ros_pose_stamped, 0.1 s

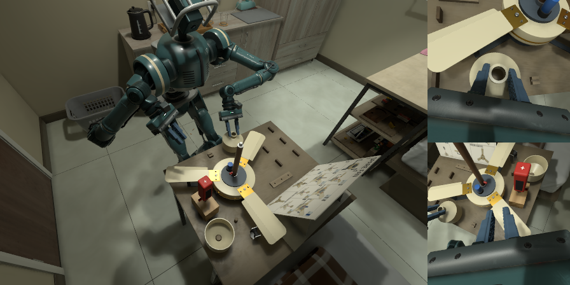R 382 -330 1061, 64 22 -74, 32 -95 0, 16. L 407 -25 876, 59 -32 -74, -49 -87 -1, 33. Base. Camera 776 -602 1607, -42 48 -77, 73 69 4
right_pose: {position: {x: 0.3824, y: -0.3297, z: 1.0614}, orientation: {x: -0.920, y: -0.152, z: -0.356, w: 0.059}}
right_gripper: {position: 0.0163}
left_pose: {position: {x: 0.4071, y: -0.0249, z: 0.8758}, orientation: {x: 0.902, y: -0.238, z: 0.349, w: 0.087}}
left_gripper: {position: 0.0328}
base: {forward: 0.0000, left: 0.0000, turn_left: 0.000}

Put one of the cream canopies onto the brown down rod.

right_pose: {position: {x: 0.3824, y: -0.3298, z: 1.0613}, orientation: {x: -0.920, y: -0.152, z: -0.356, w: 0.059}}
left_pose: {position: {x: 0.3996, y: -0.0297, z: 0.9118}, orientation: {x: 0.901, y: -0.242, z: 0.349, w: 0.089}}
left_gripper: {position: 0.0004}
base: {forward: 0.0000, left: -0.0001, turn_left: 0.000}
